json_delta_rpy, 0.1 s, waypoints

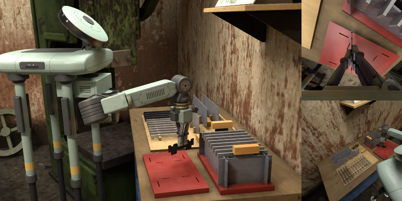R 609 -150 112, 0 0 -100, 73 -69 0, 2. Base. Camera 775 -1408 630, -22 94 -26, 98 22 -3

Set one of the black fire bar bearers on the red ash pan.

{"arm": {"position": {"x": -2.5, "y": -98.0, "z": -17.1}, "rotation": {"roll": -0.2, "pitch": -0.1, "yaw": -17.5}, "grip": 0.00}, "base": {"forward": -0.2, "left": -0.2, "turn_left": 0.0}}
